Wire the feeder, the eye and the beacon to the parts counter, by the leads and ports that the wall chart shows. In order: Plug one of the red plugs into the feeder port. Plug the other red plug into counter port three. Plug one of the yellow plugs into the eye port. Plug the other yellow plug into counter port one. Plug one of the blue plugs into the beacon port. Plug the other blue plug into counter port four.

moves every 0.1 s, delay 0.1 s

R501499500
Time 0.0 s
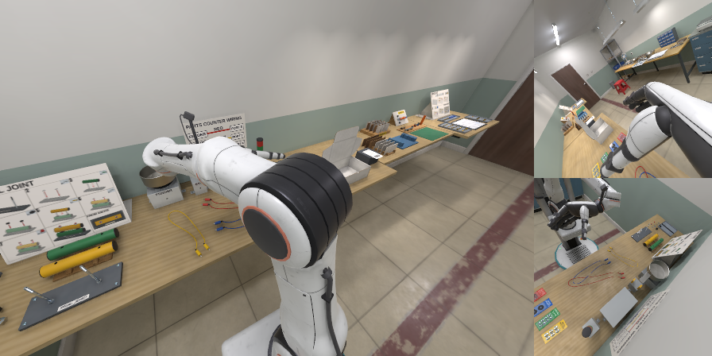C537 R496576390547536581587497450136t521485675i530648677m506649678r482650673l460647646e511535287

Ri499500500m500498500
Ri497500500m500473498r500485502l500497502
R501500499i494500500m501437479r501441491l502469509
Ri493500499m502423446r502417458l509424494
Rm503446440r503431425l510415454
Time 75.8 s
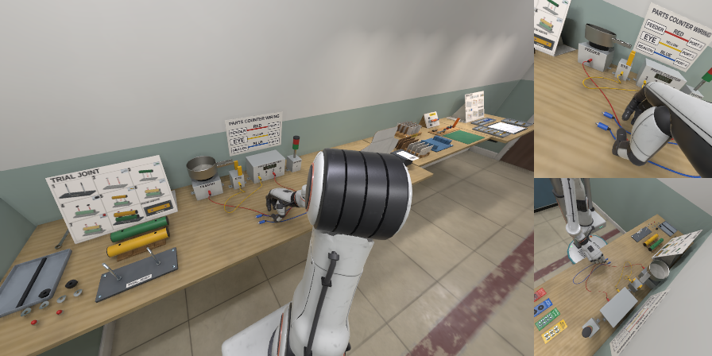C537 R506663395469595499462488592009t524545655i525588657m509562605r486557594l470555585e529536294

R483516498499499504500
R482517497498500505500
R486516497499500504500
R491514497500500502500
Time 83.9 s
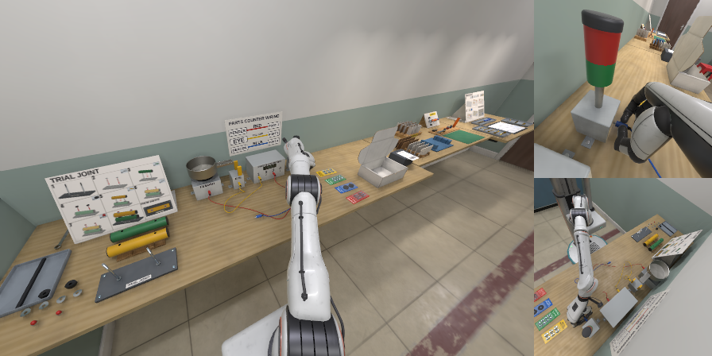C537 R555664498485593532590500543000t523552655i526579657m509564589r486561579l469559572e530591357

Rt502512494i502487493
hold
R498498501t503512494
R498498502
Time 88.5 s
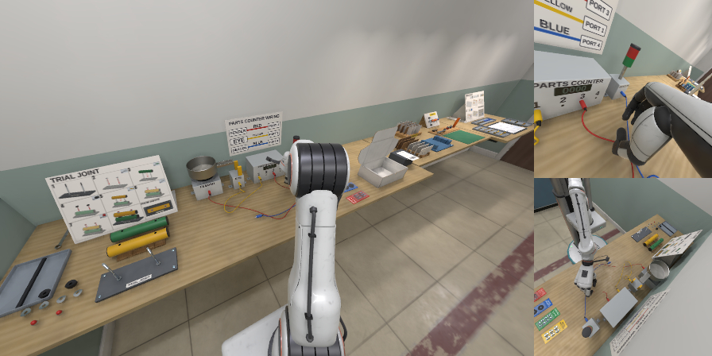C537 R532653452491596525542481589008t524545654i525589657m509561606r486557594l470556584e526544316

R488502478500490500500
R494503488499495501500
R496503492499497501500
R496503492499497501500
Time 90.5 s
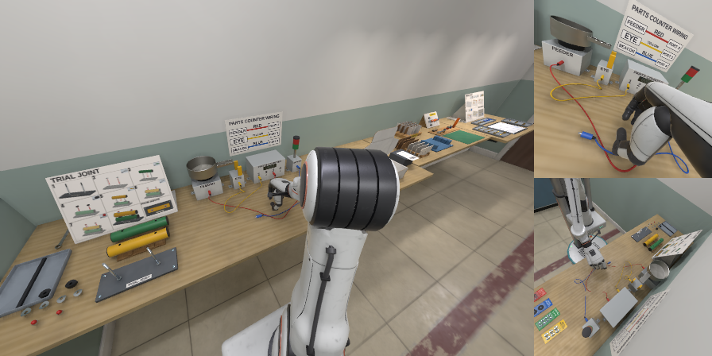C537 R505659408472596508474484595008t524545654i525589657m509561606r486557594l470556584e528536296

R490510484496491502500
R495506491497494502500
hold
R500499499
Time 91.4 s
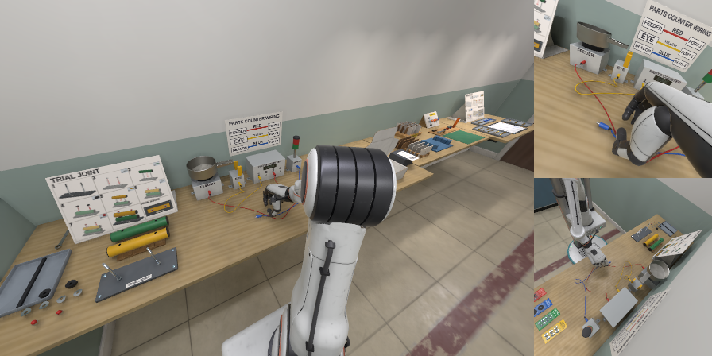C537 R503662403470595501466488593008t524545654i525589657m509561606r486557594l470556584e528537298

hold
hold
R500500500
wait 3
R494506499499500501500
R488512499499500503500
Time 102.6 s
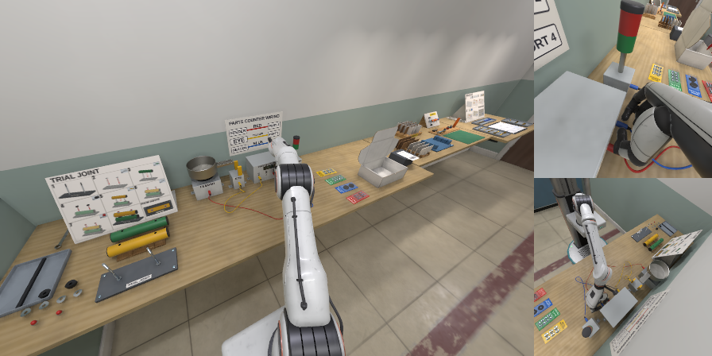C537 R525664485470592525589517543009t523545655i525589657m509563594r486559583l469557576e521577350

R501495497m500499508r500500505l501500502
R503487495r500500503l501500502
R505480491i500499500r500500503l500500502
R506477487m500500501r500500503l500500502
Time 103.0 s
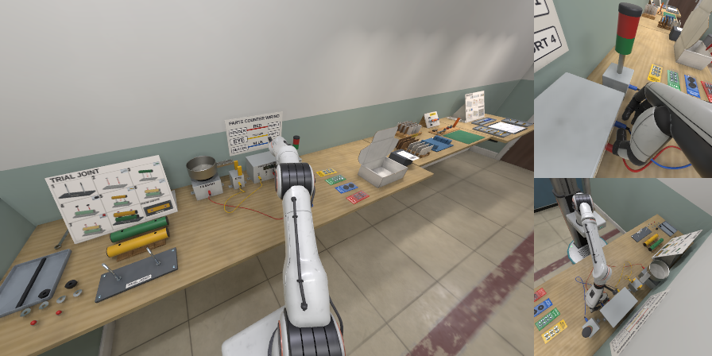C537 R525661484470592526589517543009t524545655i525589657m509562604r486558591l469557581e522573347

R508477481r500500503l500500502
R512475474l501500502
R515474469
R517473466499500500500l501499501
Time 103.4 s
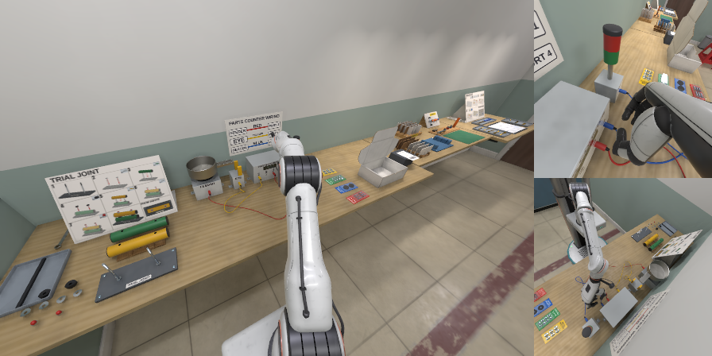C537 R529652476470592526589517543008t524545655i525588657m509562605r486558594l469557583e523564341

R516474466
R515475468l500499501
R513480473
R509484479
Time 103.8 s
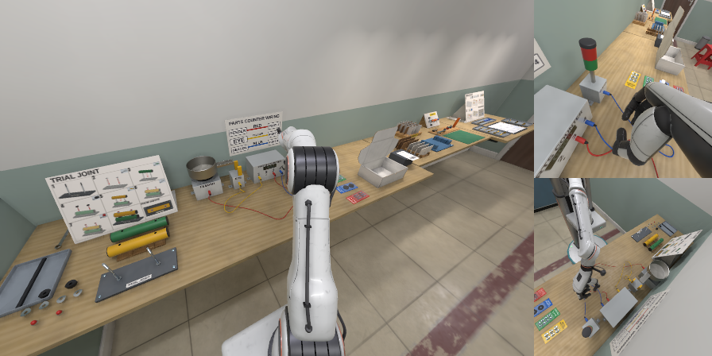C537 R537640461470592526589517543008t524545655i525588657m509562605r486557594l470555584e526549325

R506490487
R503495494
hold
hold
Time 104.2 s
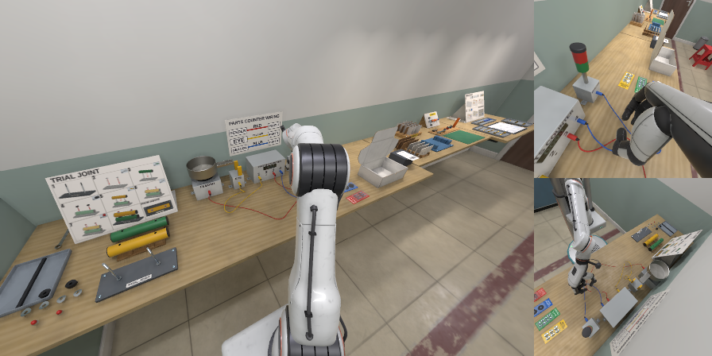C537 R539637456470592526589517543008t524545655i525588657m509562605r486557594l469555584e527547322

hold
hold
hold
hold
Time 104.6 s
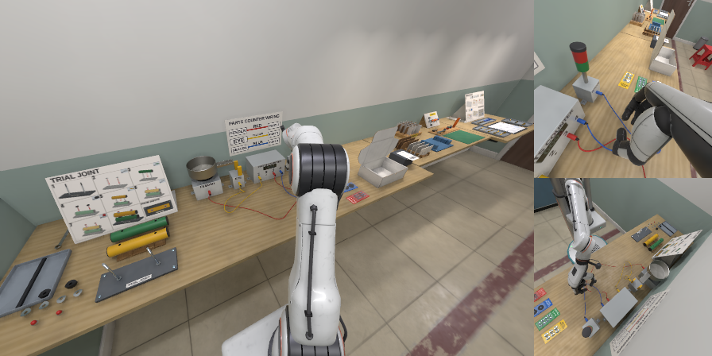C537 R539637456470592525589517542008t524545655i525588657m509562605r486557594l469555584e527548322

hold
hold
hold
hold
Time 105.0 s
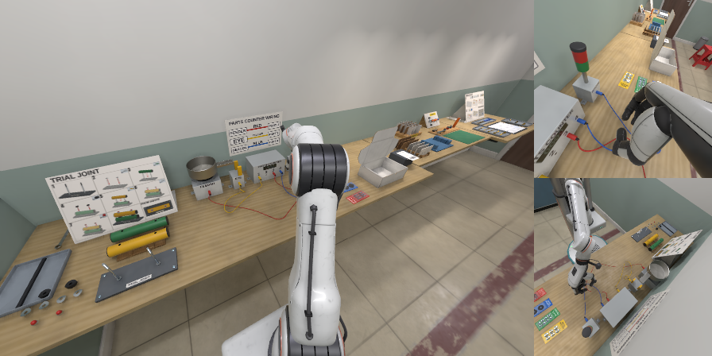C537 R539637456470592525589517542008t524545655i525588657m509562605r486557594l469555584e527548322

hold
hold
hold
hold
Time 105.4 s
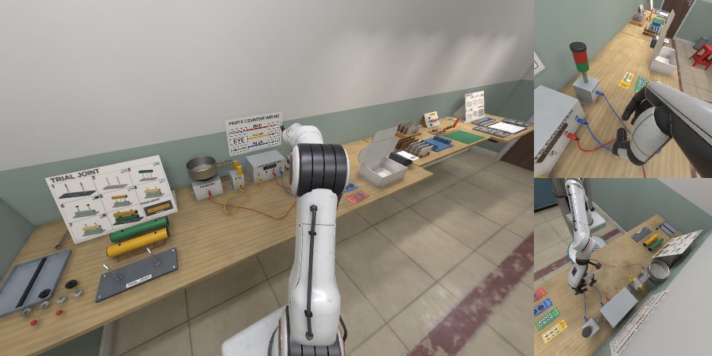C537 R539637456470592525589517542008t524545655i525588657m509562605r486557594l469555584e527548322

done
